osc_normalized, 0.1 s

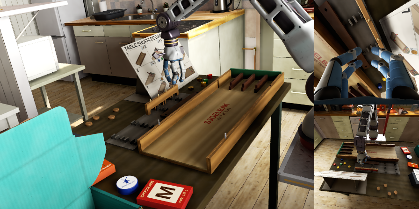R 910 -105 116, -1 -1 -100, 86 -50 0, 22, tips 19 -19 146, 18 19 147, -18 19 147, -18 -19 147. Base. Camera 227 961 543, 55 -74 -39, -82 -55 -12

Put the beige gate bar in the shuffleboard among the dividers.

[0.064, 0.090, 0.001, -0.005, 0.002, 0.195, 0.65, 0.000, 0.000, 0.000, 0.000, 0.000, 0.000, 0.000, 0.000, 0.000, 0.000, 0.000, 0.000, 0.000, 0.000, 0.000]
